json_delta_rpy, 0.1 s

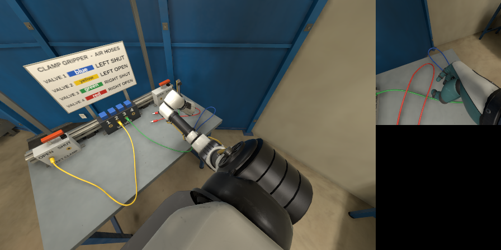R 471 -521 119, 56 -22 -80, -66 -71 -26, 13, tips 15 27 124, 15 67 126, 6 43 74, -10 40 66, -21 39 59. Base. Head -48 49. Camera 43 -66 688, 44 -48 -76, -74 -67 0

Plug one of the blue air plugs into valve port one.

{"arm": {"position": {"x": -0.4, "y": -0.2, "z": 0.1}}, "base": {"forward": -2.3, "left": -9.3, "turn_left": -1.1}}
